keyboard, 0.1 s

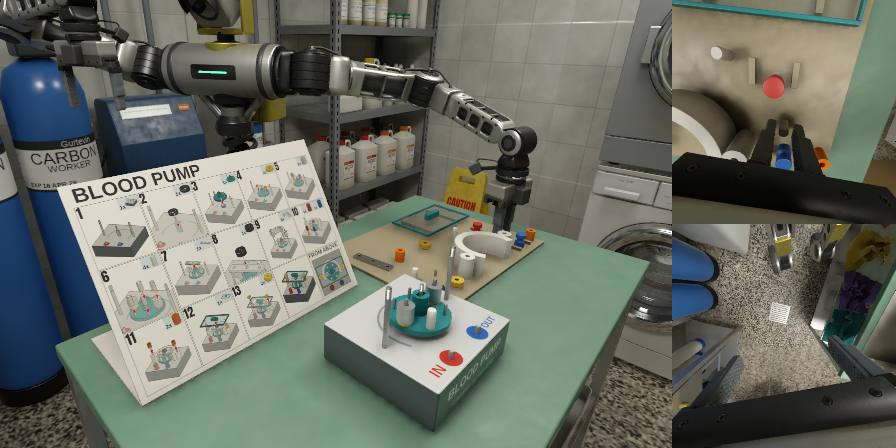R -505 126 918, 0 100 0, 96 0 -29, 110. L 395 403 904, 0 100 0, 81 0 59, 22. Base. Camera 440, 0 40 92, 100 -1 0

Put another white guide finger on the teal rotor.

L> f1
